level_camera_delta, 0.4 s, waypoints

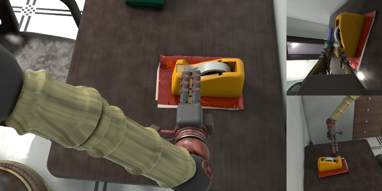R 113 762 465, 11 32 94, 17 93 -34, 22. Camera 885, -1 87 49, 100 1 0

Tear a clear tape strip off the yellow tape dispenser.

R506526559500500500500
